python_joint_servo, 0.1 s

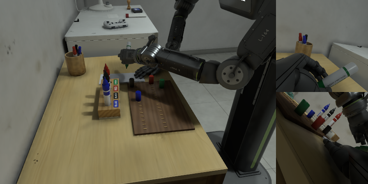R joints 12 55 -74 106 -57 -29 104, 370 -151 706, 35 21 -91, 79 45 41, 25, tips 46 87 63, 23 121 81, 4 129 85, -15 122 82, -34 103 72. L joints 17 -1 -46 81 34 -24 39, 469 -194 831, -6 -85 -52, -98 16 -15, 15, tips 13 -24 104, 20 -52 106, 6 -52 105, -8 -35 47, -18 -35 43. Torso joints 738. Base. Camera 555 682 1195, -13 -83 -54, -99 16 -1
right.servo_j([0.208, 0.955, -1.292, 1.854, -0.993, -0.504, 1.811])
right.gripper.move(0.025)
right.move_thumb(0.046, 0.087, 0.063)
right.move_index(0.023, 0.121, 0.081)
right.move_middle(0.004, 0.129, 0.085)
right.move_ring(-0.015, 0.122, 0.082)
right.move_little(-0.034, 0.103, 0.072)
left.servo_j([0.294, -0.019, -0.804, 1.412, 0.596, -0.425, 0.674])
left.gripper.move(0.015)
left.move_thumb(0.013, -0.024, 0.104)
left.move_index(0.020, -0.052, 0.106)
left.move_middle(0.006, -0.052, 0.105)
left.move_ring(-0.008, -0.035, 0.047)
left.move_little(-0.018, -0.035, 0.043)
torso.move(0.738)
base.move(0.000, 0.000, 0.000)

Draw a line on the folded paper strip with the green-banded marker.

right.servo_j([0.210, 0.954, -1.294, 1.854, -0.989, -0.504, 1.807])
right.move_index(0.023, 0.120, 0.082)
right.move_middle(0.003, 0.128, 0.086)
right.move_ring(-0.015, 0.121, 0.082)
left.servo_j([0.317, -0.024, -0.820, 1.332, 0.792, -0.419, 0.787])
left.gripper.move(0.000)
left.move_thumb(0.015, -0.041, 0.099)
left.move_index(0.018, -0.043, 0.102)
left.move_middle(0.005, -0.044, 0.102)
left.move_ring(-0.009, -0.034, 0.048)
